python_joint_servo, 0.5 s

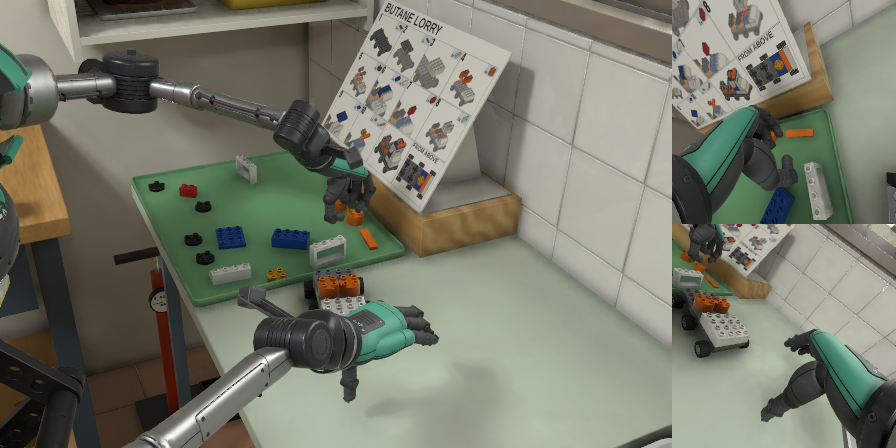R joints 65 55 -73 106 -127 28 -153, 567 -95 65, 26 29 -92, 77 52 38, 96, tips 15 -12 123, 21 106 124, 4 106 125, -13 107 122, -28 104 102. L joints 79 51 -79 95 42 -83 83, 592 283 63, 0 1 -100, -79 -61 -1, 18, tips 17 -24 106, 17 -70 108, 6 -43 74, -10 -41 66, -21 -39 59. Torso joints 266. Base. Camera 391 -802 674, 14 86 -49, 99 -16 1
right.servo_j([1.136, 0.958, -1.278, 1.841, -2.223, 0.493, -2.670])
right.gripper.move(0.096)
right.move_thumb(0.015, -0.012, 0.123)
right.move_index(0.021, 0.106, 0.124)
right.move_middle(0.004, 0.106, 0.125)
right.move_ring(-0.013, 0.107, 0.122)
right.move_little(-0.028, 0.104, 0.102)
left.servo_j([1.372, 0.894, -1.375, 1.651, 0.735, -1.446, 1.446])
left.gripper.move(0.018)
left.move_thumb(0.017, -0.024, 0.106)
left.move_index(0.017, -0.070, 0.108)
left.move_middle(0.006, -0.043, 0.074)
left.move_ring(-0.010, -0.041, 0.066)
left.move_little(-0.021, -0.039, 0.059)
torso.move(0.266)
base.move(0.000, 0.000, 0.000)

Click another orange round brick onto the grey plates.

right.servo_j([1.138, 0.960, -1.277, 1.845, -2.221, 0.496, -2.670])
left.servo_j([1.403, 0.718, -1.372, 1.315, 0.736, -1.714, 1.807])
left.move_index(0.017, -0.070, 0.107)
torso.move(0.265)
